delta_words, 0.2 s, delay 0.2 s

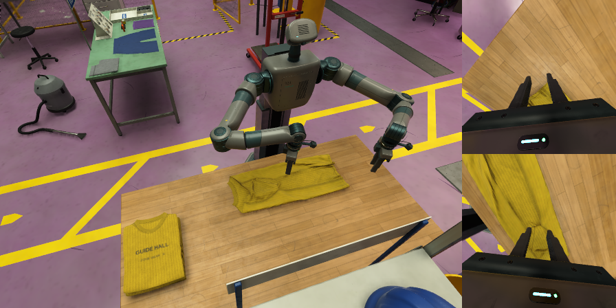R 260 1032 788, 0 100 0, -31 0 -95, 42. L 725 1081 826, 0 100 0, -31 0 -95, 42. Base. Camera 1248, -3 75 66, 100 4 0

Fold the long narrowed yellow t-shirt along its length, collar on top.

R right 51 down 14 away 43 tipnear 1 cw 9 tipleft 1 close 5 L left 22 down 8 away 2 tipnear 1 cw 11 tipleft 1 close 6 B500500500
